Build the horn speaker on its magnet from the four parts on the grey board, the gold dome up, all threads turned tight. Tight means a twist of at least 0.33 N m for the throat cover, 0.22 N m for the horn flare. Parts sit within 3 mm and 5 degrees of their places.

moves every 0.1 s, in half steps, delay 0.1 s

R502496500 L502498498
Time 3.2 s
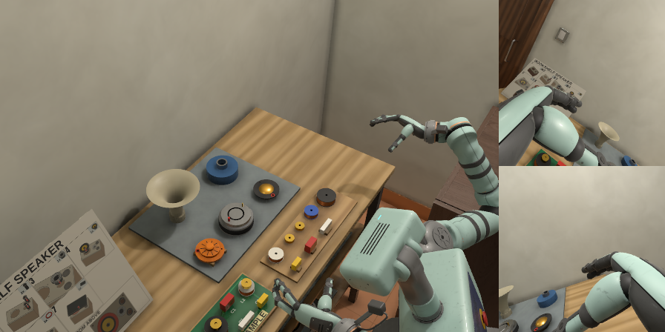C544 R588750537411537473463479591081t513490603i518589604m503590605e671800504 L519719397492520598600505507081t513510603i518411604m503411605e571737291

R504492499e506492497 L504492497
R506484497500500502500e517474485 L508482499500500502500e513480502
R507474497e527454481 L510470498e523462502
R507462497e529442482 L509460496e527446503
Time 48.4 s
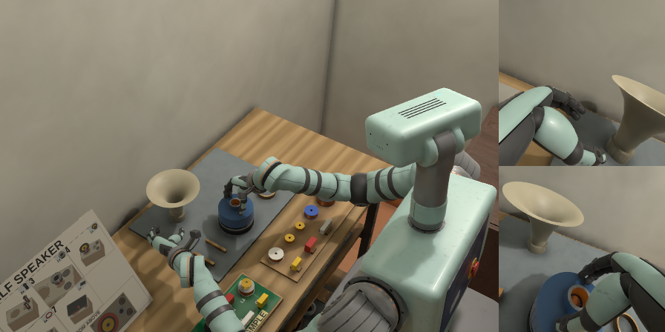C544 R483783506476596487451500587061t513502604i518576605m503576605e572773507 L439790488509538592600500490053t512494605i518428605m504428605e499783384

R551488521495470472500
R564486515493460465500
R560492495493458461500e500490512
R546500473495458460500e485486505
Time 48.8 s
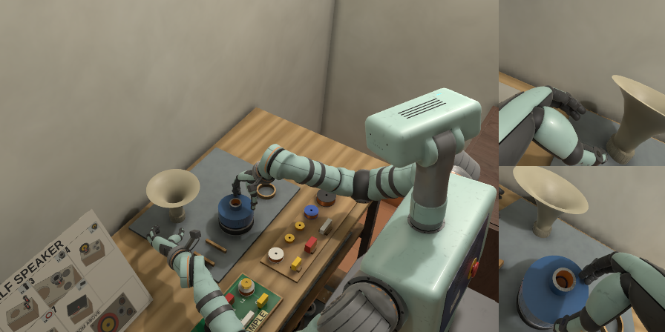C544 R493782508495598481436512576062t513502604i517576605m503576605e574772510 L439790488509538592600500490053t512494605i518428605m504428605e499783384

R531504460495458460500e477470517
R516504456494468471500e481462530
R509504460497480486500e490470524
R492508457497484494500e484486501
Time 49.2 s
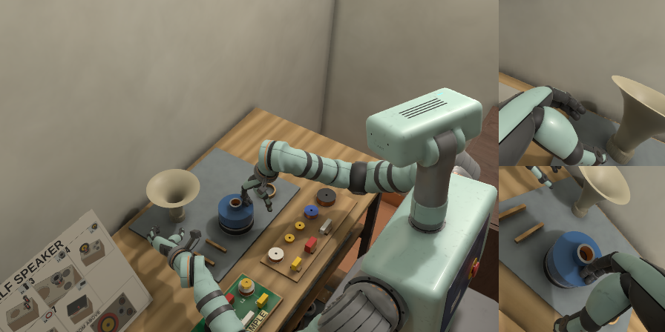C544 R500782501526595481423532555064t513502604i517580605m503576605e571767514 L439790488509538592600500490053t512494605i518428605m504428605e499783385

R472508448497482496500i501494501e467496476
R451508458497480496500i502492501
R435508480497478496500i503491501
R434508508497478496500i503492501m500504499
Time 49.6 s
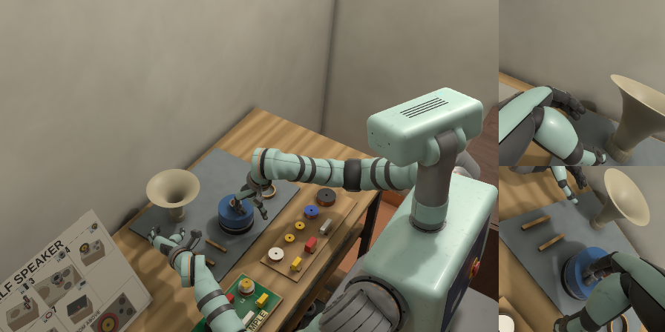C544 R494782493529594485417533545063t513502604i515580604m503574606e564764511 L439790488509538592600500490053t512494605i518428605m504428605e499783385

R442506535498478498500i503498501m500503500
R462504558498478500500i503502501m500505500
R487504574500480500500i503506501m500506501
R517504578500480500500i501506500m500506501
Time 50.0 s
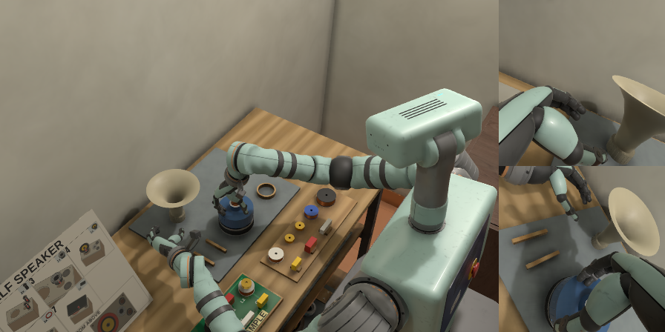C544 R482782499533594489411534530057t513502604i519570606m504573605e557757510 L439790488509538592600500490053t512494605i518428605m504428605e499783385

R544506571500480500500i500506500m500505501
R564508551500480498500i500504500m500504500
R576508526501480496500i499501500
R577510498501480496500i498496500
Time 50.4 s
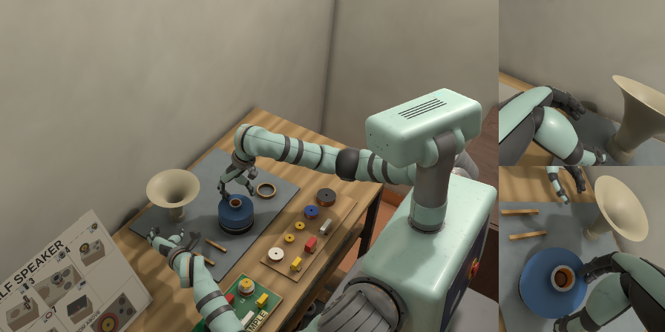C544 R489782514532594494407533515066t513502604i520581605m504578605e565758517 L439790488509538592600500490053t512494605i518428605m504428605e499783384

R569510469499480496500i498492501m500498500
R547508444499478494500i500491501m500497500
R522508433500478492500i501491501e497514484
R494508434501480494500i501490501
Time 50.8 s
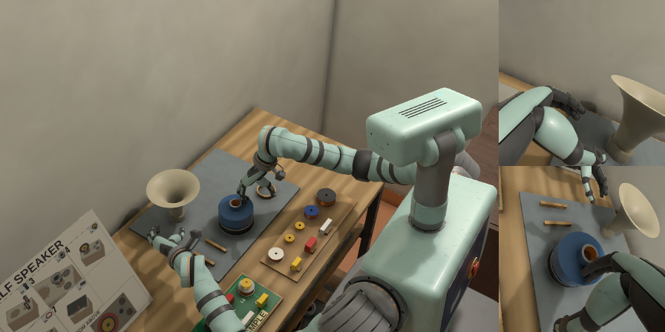C544 R502782509532595500405532501066t513502604i517582604m504578605e575763521 L439790488509538592600500490053t512494605i518428605m504428605e499783384

R468508439499478494500i502489502
R448508459499478494500i502491501
R432506484499478496500
R431504513500478498500i503501500m500504500
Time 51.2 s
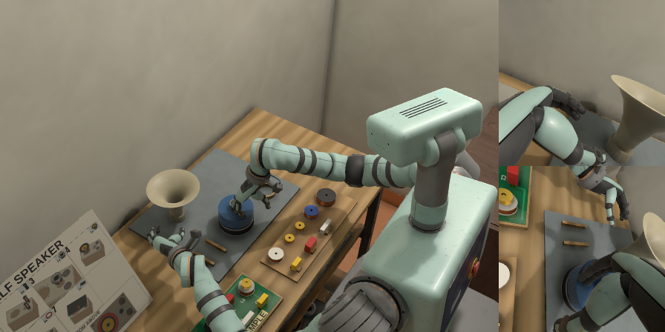C544 R496783498533594505407534487058t513502604i516570606m504574605e567763515 L439790488509538592600500490053t512494605i518428605m504428605e499783385

R438502540500478500500i502505501m500506501
R459502563500480500500i501506500m499507501
R484504576500480500500i500507500m499507501
R513506579502480500500i499506499m499507500
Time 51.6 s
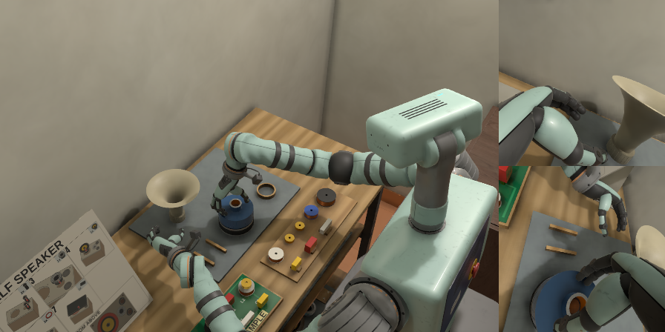C544 R482782505533594510411534471058t513502604i520571606m504574605e557755512 L439790488509538592600500490053t512494605i518428605m504428605e499783385

R538506572502480500500i498504500
R561508552502480500500i498501500e542522527
R574508527502480498500i498497501
R575508496504480497500
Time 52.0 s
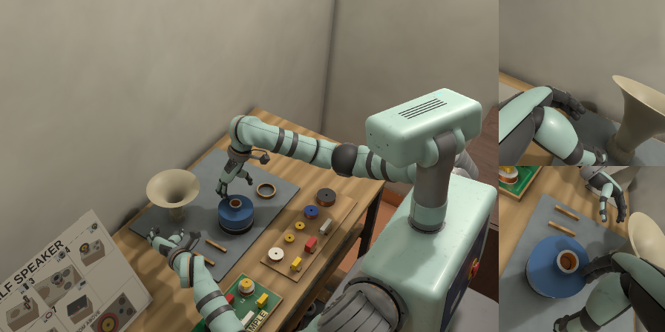C544 R488782519529595514416532457067t513502604i518582605m503579605e563755518 L439790488509538592600500490053t512494605i518428605m504428605e499783385

R565508469503480495500i500493501m500501500
R545508449503480493500i501492501m500500501
R520508435501480494500i502491501m500499501
R489508431501478496500i502492501m502501500
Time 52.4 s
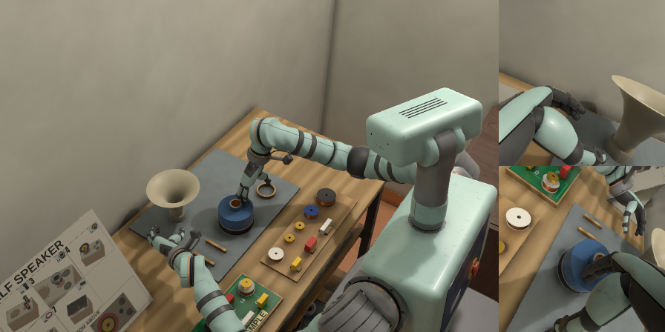C544 R501782514526594520423533445064t513502604i516580605m502577605e573761521 L439790488509538592600500490053t512494605i518428605m504428605e499783384

R462508438501478496500e450498461
R442506460501478496500i502498501m501504500e437488455
R430504485502478498500i502502500e433472456
R438504506502482500500i501505500m500507501
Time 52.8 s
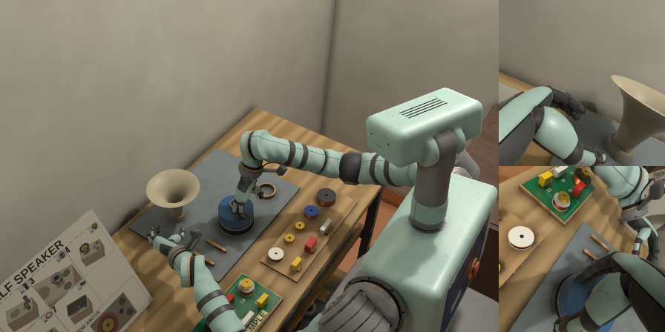C544 R493783502524594524433534434057t513502604i518570606m504573605e564760515 L439790488509538592600500490053t512494605i518428605m504428605e499783385

R457504518500486500500i500506500m500507501
R479504518i500506500m500508501
R494506509502498500500i499505500
Ri499505499m499508500
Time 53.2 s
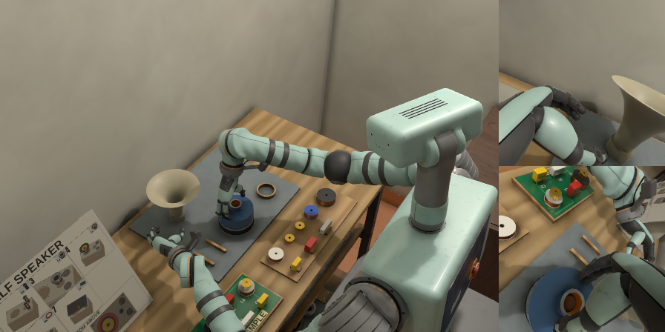C544 R483783504522594525441533426060t513502604i519574606m504575605e555753510 L439790488509538592600500490053t512494605i518428605m504428605e499782385

Ri498505499
hold
R494506509502498500500m499508500
R484506521502494500500
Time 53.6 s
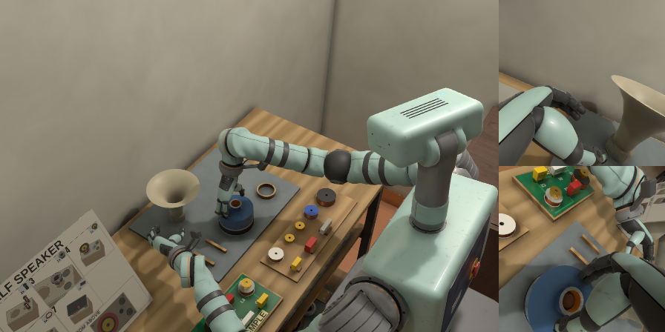C544 R483783505521594525441533426061t513502604i519575605m504575605e555753510 L439790488509538592600500490053t512494605i518428605m504428605e499783385

R479506541504490499500i498504500
R485508560504484499500i498502500
R505508568504482497500i498499500
R527508568504482497500i499495501
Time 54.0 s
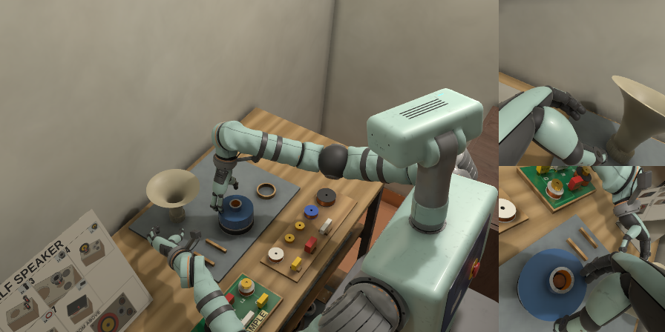C544 R479783512518595527448532421067t513502604i518583604m503579605e551747510 L439790488509538592600500490053t512494605i518428605m504428605e499782385

R549510554504482499500i500492501m500502500
R565508535504482499500i501494501m501500501
R571508507504480497500m502500501
R566508484503480495500i501495501
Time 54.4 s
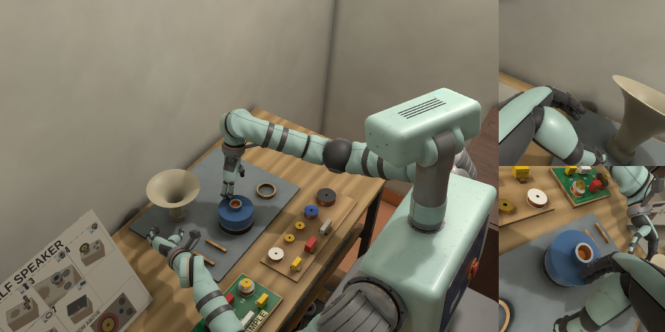C544 R487783523514595529459532415065t513502604i516579605m502580605e557749516 L439790488509538592600500490053t512494605i518428605m504428605e499783384

R552508462501482496500m501502501
R535508447500482498500m501503500
R511510441490484502500i502497500m501504500
R489514443476492504500i502499500
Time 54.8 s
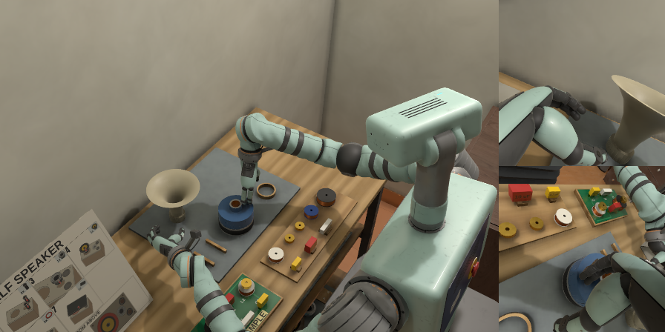C544 R497783516509595530471532410061t513502604i516575606m503576606e565756519 L439790488509538592600500490053t512494605i518428605m504428605e499783384

R467516455469498506500i503501500e472514460
R450516471467500508500i502503500m500506500
R451516487473500507500i501503500m499507500
R462514501481502506500
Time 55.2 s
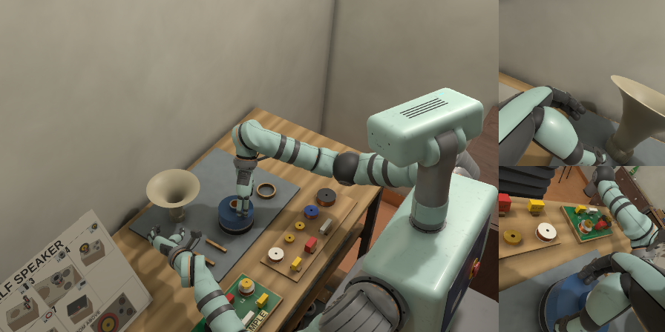C544 R490785506502600508473509404061t513502604i519575605m505575605e561758513 L439790488509538592600500490053t512494605i518428605m504428605e499783385

R478514504491532504500i499500500m499507501
R492516501498574500500
R498518502500598500500t499502500m498502501e561576489
R500518502502606500500t502504501i499500500e559574477
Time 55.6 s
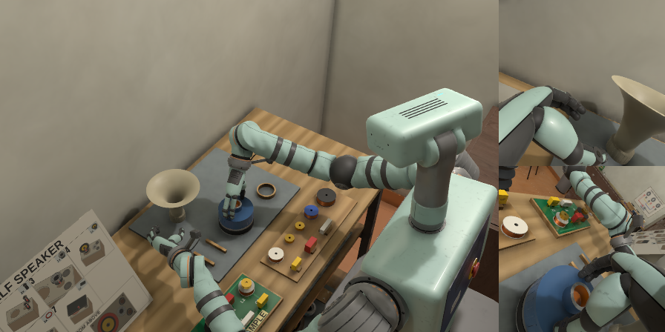C544 R485786506500600499449499414067t511499604i519576605m505580605e562761511 L439790488509538592600500490053t512494605i518428605m504428605e499782385

R500518502500608498500t505505501i499499500e551564470
R500518502500608498500t506508501i499496500m498496500e543544482
R498518502502608498500t506513501i499493500m497493500e532532486
R499518504500608498500t507516501i499491501m497492501e513522481
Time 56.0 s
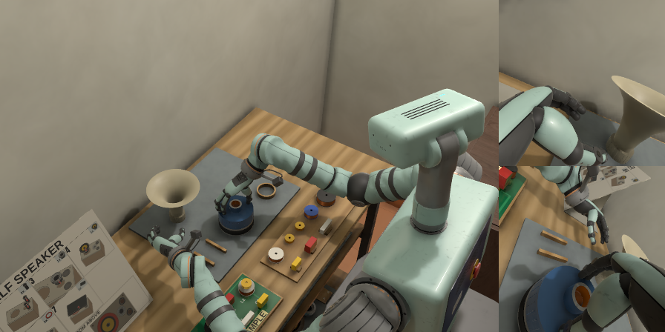C544 R484786505499600499403499475066t506501604i518576605m506583605e572773507 L439790488509538592600500490053t512494605i518428605m504428605e499782385

R501518504500610498500t507512501i498495501m499494501e497508484
R500518502502610498500t508505501i498499500e482492493
R501520504502608498500t508499501i498502500e468482492
R503520506502606498500t507496501i498504500m499499500e453478478
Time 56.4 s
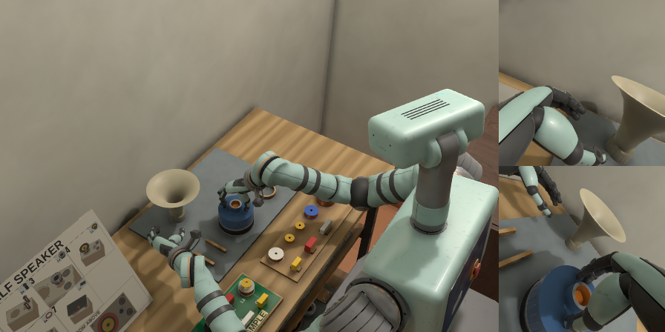C544 R484786505499600500415499552050t505511604i520570606m504576605e571774505 L439790488509538592600500490053t512494605i518428605m504428605e499782385

R503518506502578498500t509495501e463484476
R503518504502536500500t509495501i498505500m499500500
Rt509495501
hold
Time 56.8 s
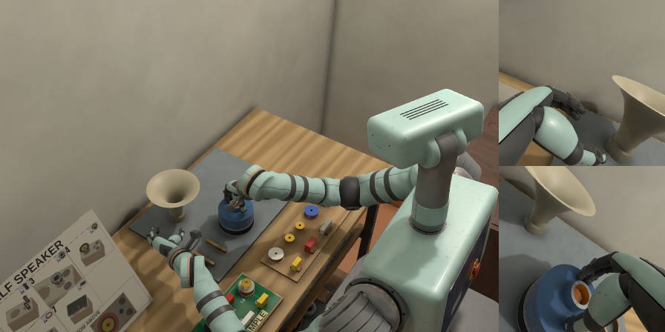C544 R484786506499600501453499588052t504509604i519571606m503575605e563770501 L439790488509538592600500490053t512494605i518428605m504428605e499782385

Rt508495501m500501500 L500498502
R502498500500502500500i499504500 L502502520
R502470502498500500500t508493501i499505500m500502501 L504508544
R519440517488486502500t504494500i499504500m500503500e507488527 L507508560502498500500
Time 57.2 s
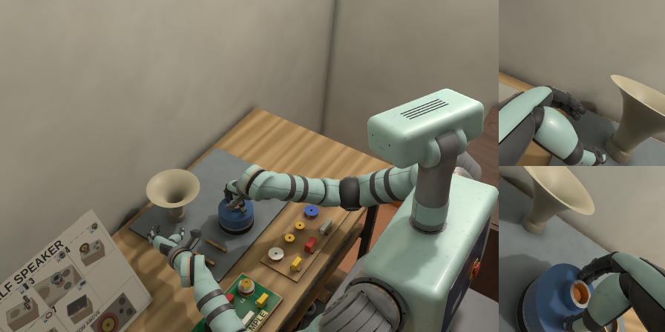C544 R484786506500600501453500588056t508507604i518574606m504576605e563770501 L439790490509538592600500490053t512494605i518428605m504428605e499782386

R547424532476466504500t501496500i500503500m500502500e532486563 L512508563
R573422552462448505500e555490575 L513506561500500502500
R587424565450432505500 L510506553
R590426569446426506500 L508506545
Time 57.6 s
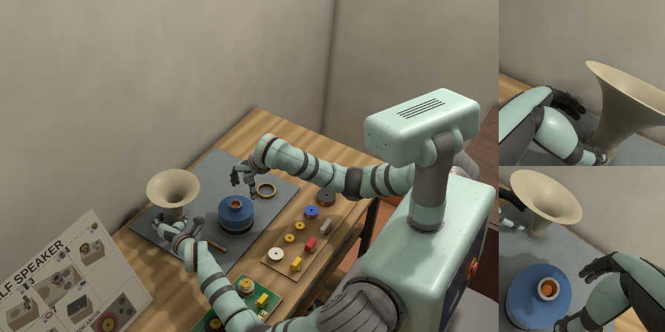C544 R493772512500599483433513573065t512501605i518578606m504578605e569769511 L440793503509537593600500490053t512494605i518428605m504428605e501780399

R586428567449428508500 L505506540
R571438554456440506500e550446572 L503504526
R552452537468458504500
R530470519482478503500
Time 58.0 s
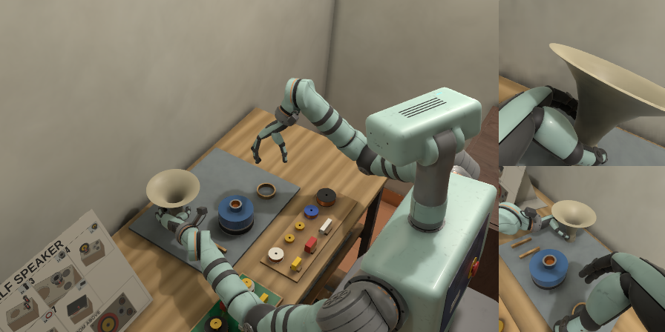C544 R511757525513586451406527523066t512500605i518578606m504578605e582760528 L441795512509537592600500490053t512494605i518428605m504428605e501776408

R511486504492492501500
hold
R500498498
hold
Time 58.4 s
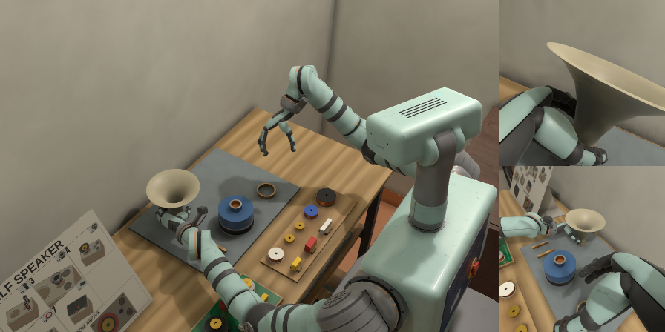C544 R515754528517582445404527510066t512500605i518578606m504578605e585756531 L441795512509537592600500491053t512494605i518428605m504428605e502776408

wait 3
L501498496
hold
hold
Lt500499500i500502500m500501500
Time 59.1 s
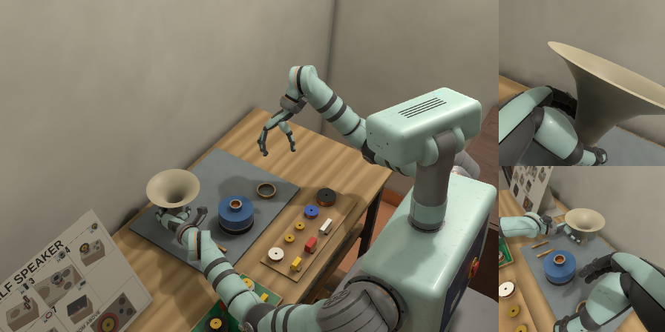C544 R515754528517582445404527511066t512500605i518578606m504578605e585756531 L441795512509537592600500491053t512494605i518428605m504428605e502776408

Lt500493500i500508500m500507500
Lt500488500i500513500m500512500
L501496496t500488500i500512500m500512500
Lt500490500i500505500m500505500
L502496498t501500500i500501500
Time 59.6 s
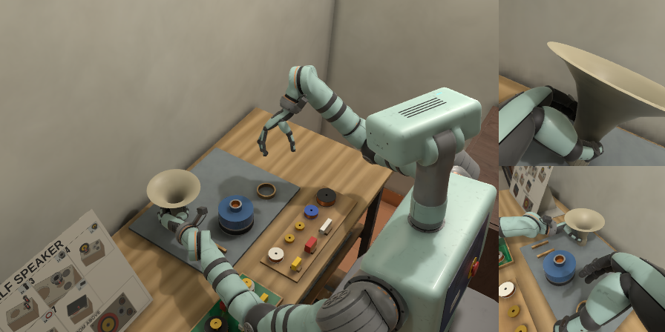C544 R515754528517582445404527511066t512500605i518578606m504578605e585756531 L441795512509537592600500491034t512485605i518438605m504438606e502776408

Lt501489498i500507499m500503499
Lt502479495i500514497m500507498
L502494498t502473492i499517495m500509497
L502476498i499517495m500509497
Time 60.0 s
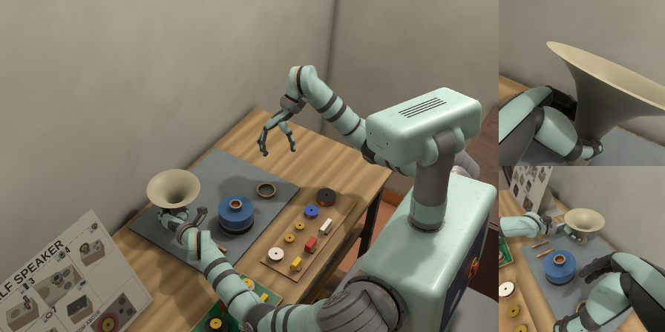C544 R515754528517582445404527511066t512500605i518578606m504578605e585756531 L441795512509537592600500491032t513483605i518439605m504438605e502776408

L502452498t503473492i499519495m500512497
L511428496
L525412493498500500500t503473491e496502491
L555422490m501510497e496508480
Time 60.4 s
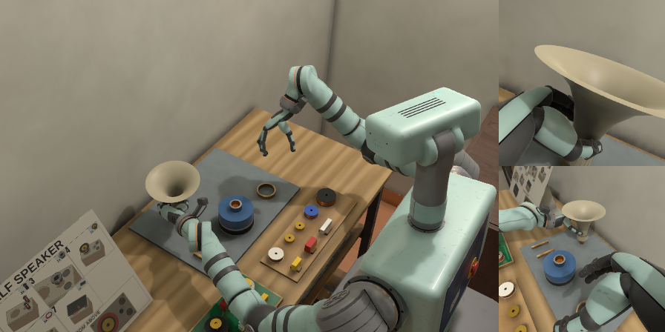C544 R515754528517582445404527511066t512500605i518578606m504578605e585756531 L443784512509537592600500491031t512483605i517440605m503439605e502776407

L587446486496500501500e509520472
L608464482494502501500e513524469
L619476482494502501500e508520468
L619480484494502499500e501512473
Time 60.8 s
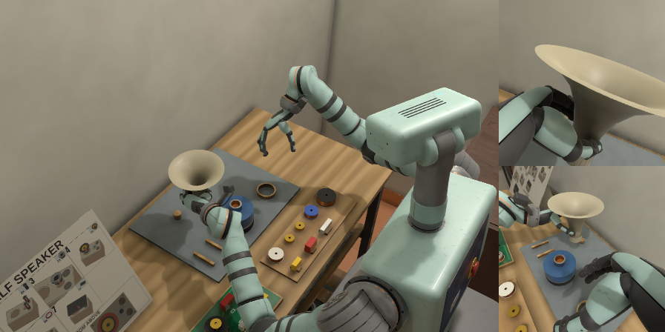C544 R515754528517582445404527511066t512500605i518578606m504578605e585757531 L462773509508541591600500491031t512483604i517440605m504439606e504781401

L611484483496502499500e497504482
L583494488496502501500e492500487
L548506493e484494491
L520510496e484494493
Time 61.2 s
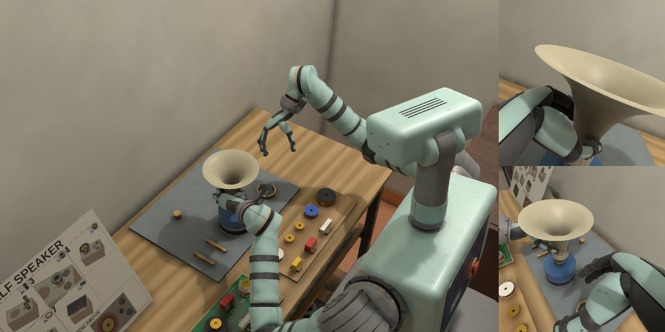C544 R515754528517582445404527511066t512500605i518578606m504578605e585756531 L483771506508544589600501491031t512483604i517440605m504439606e505783397

hold
hold
hold
hold
L500498498e490494500
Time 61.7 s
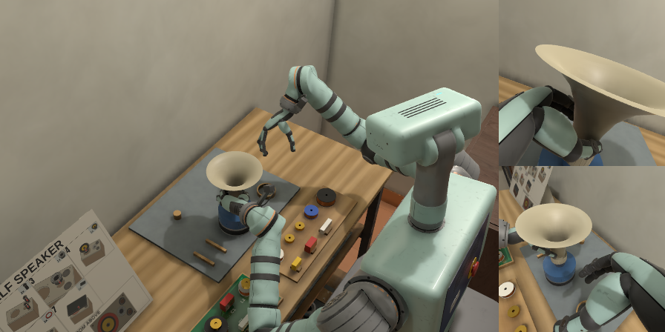C544 R515754528517582445404527511066t512500605i518578606m504578605e585756531 L484772506509544589600500490031t512483604i517440605m504439606e503782396

L500500498e486492499
L500504498e491496498
L500508498e498500498
L502508498e500500498
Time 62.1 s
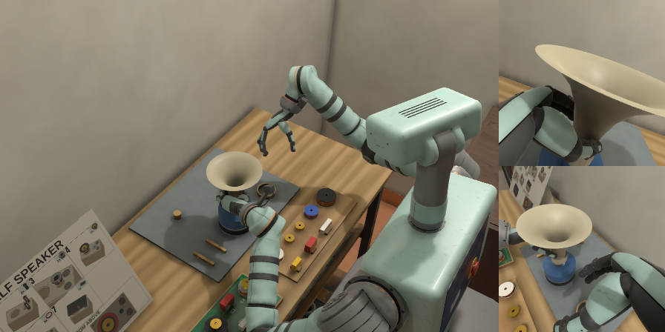C544 R515754528517582445404527511066t512500605i518578606m504578605e585756531 L484773506509544589600500490031t512483604i517440605m504439606e501781395

L501506496
L499506496
L500508498
L502508498
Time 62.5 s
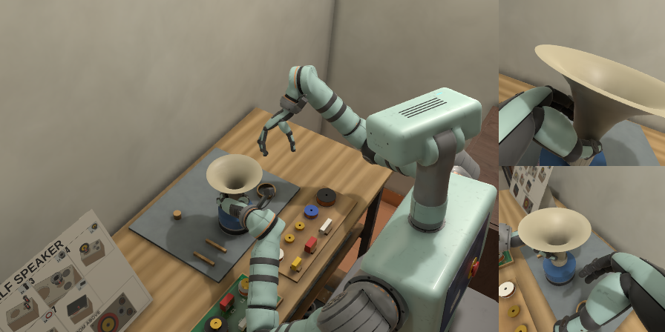C544 R515754528517582445404527511066t512500605i518578606m504578605e585756531 L484776506509545589600500490031t512483604i517440605m504439606e502782395

L502504498
L502500498
hold
hold
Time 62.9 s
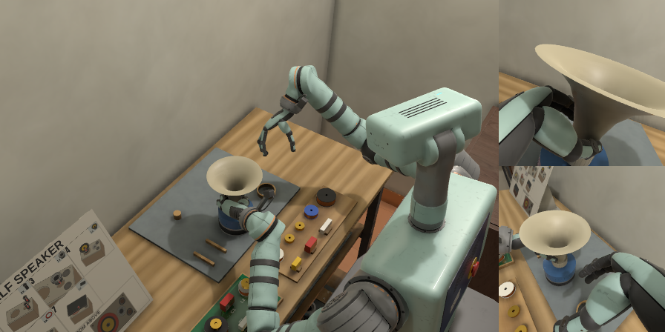C544 R515754528517582445404527511066t512500605i518578606m504578605e585756531 L484777506509544589600500490033t512484605i518438606m504438606e502782394

Lt501482496i500512497m500507498
Lt500496500i500503500m500502500
Lt500501500i500499500m500499500
Lt500501500i500499500m500499500
Lt500501500i500498500m500498500
Lt500502500i499498500m500498500
Lt500506500i499494500m500493500
Lt500511500i500489500m500489500
Lt500509500
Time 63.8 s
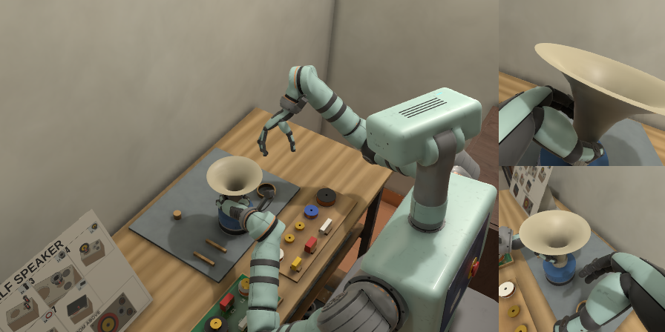C544 R515754528517582445404527511066t512500605i518578606m504578605e585756531 L484777506509545589600500490043t512489605i517433606m504433606e502782394

Lm500495499
hold
hold
R495494495 L499498492
R473482485 L497498474
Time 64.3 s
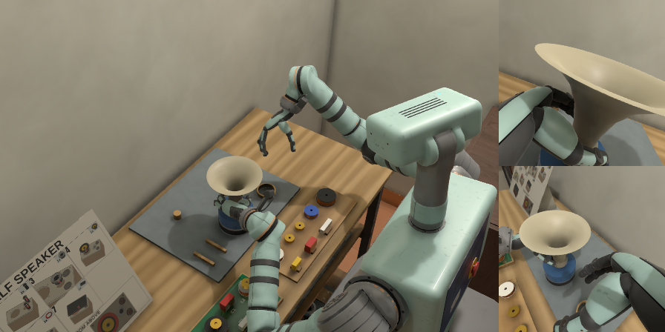C544 R515754528517582445404527511066t512500605i518578606m504578605e585756531 L484777506509545589600500490058t512496605i518425606m504426605e502782394

R449468475 L498496456
R426456465502500500500 L494496444e491506453
R420454462 L491496439498500500500e486502448
R438474471 L485490432494500501500e484498446
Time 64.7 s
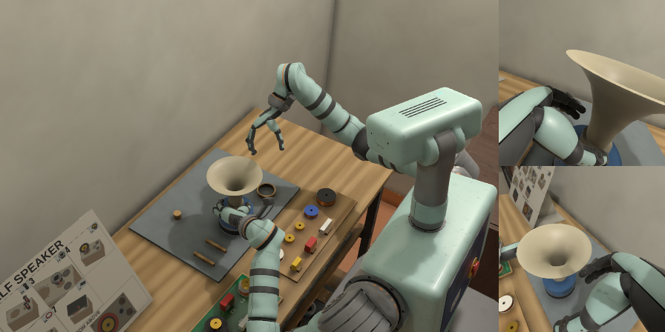C544 R504748524518582446404527510066t512500605i518578606m504578605e575751530 L483777498509545589600500490058t512496605i518425606m504426605e501784387

R464498482 L480486426490500500500e481494444
R486516490 L477482421484500501500e475486442
R497520496 L475480421482500501500e473480442
R502512498 L480486439486500501500e479482455
